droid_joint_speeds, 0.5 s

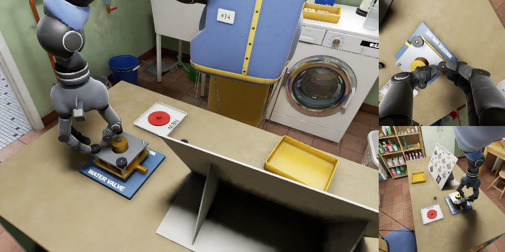R joints 132 29 -136 107 -58 28 -143, 756 -204 104, 0 0 -100, 57 -82 0, 20, tips 0 -22 176, 15 19 178, -15 21 178. Torso joints 580. Camera 1090 161 552, -71 -25 -66, -36 93 3

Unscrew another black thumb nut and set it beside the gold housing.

[-0.13, 0.10, 0.23, -0.03, -0.22, -0.07, 1.75, 0.84, 0.000, -0.003, 0.000, 0.000, 0.006, 0.000, 0.000, 0.002, 0.000, 0.002]
